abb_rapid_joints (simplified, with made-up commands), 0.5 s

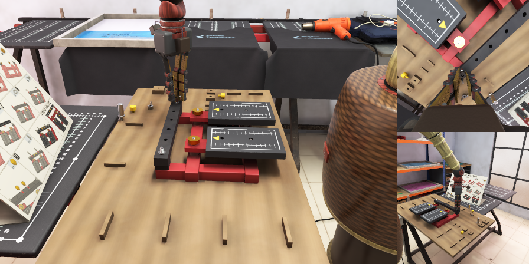R joints 8 22 35 85 0 38 -154, 611 -81 104, 0 0 -100, 56 83 0, 16. Torso joints 261. Camera 370 729 461, 18 -85 -50, -98 -21 -1
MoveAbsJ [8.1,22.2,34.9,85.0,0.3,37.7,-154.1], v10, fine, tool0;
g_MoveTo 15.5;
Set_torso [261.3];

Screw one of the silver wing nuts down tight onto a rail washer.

MoveAbsJ [8.1,22.3,35.0,85.1,0.1,37.5,-89.4], v10, fine, tool0;
g_MoveTo 9.6;
